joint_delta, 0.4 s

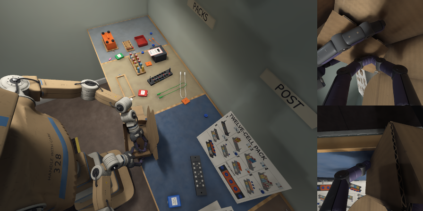R joints 26 11 -83 96 67 -75 -68, 409 -101 872, 65 -2 -76, 8 100 4, 65, tips 0 -6 146, 0 76 142. L joints 59 5 -75 59 -48 0 -24, 433 -75 911, 5 -71 -70, 88 36 -30, 0, tips 0 7 145, 0 -2 143. Torso joints 602. Base. Camera 382 -319 1869, 24 44 -86, 90 -43 3

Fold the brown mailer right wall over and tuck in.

R423517599539404578567485t500505498i500500500 L499497498497499502499500t500469478i500537469 B500500500
